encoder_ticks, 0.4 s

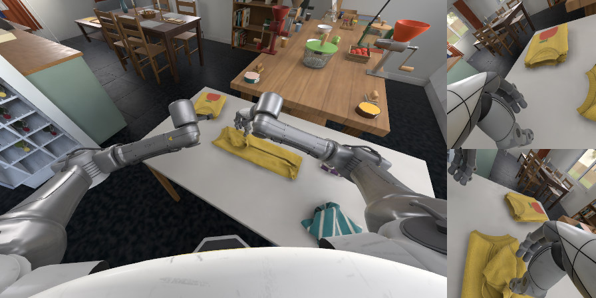R joints 39 43 -47 121 33 -80 48, 612 -136 903, -1 0 -100, 94 35 0, 38, tips 14 24 134, 25 78 136, 7 78 135, -11 79 132. L joints 49 35 -60 118 23 -105 91, 611 103 904, 0 0 -100, -95 -31 0, 38, tips 14 -24 134, 25 -78 135, 6 -78 135, -12 -78 131. Torso joints 722. Base. Camera 130 -7 1412, 60 -5 -80, -9 -100 0
2494,2538,1513,3426,2426,1134,2598,38,14,24,134,25,78,136,7,78,135,-11,79,132,2605,2443,1367,3388,2315,853,3087,38,14,-24,134,25,-78,135,6,-78,135,-12,-78,131,722,0,0,2048

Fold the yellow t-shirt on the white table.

2529,2554,1514,3359,2529,1230,2447,42,14,22,134,25,80,136,7,80,135,-11,80,132,2618,2381,1353,3359,2297,805,3129,41,14,-22,134,25,-80,135,6,-80,135,-12,-80,131,722,0,0,2048
